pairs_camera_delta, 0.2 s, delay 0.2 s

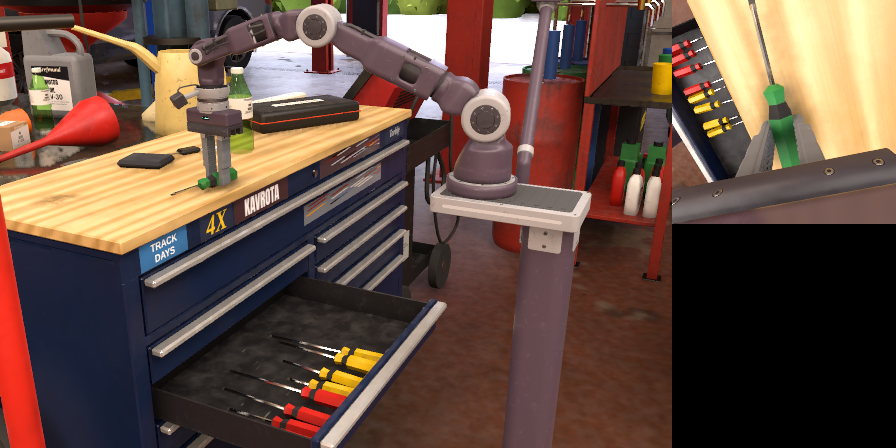R -246 -97 1440, 1 94 34, -83 -18 52, 25. Camera 801, -1 -94 -34

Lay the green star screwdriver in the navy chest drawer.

position x=+21 y=-47 z=-19 rotation rx=+0.1 ry=+6.4 rz=+2.4 grip=-25
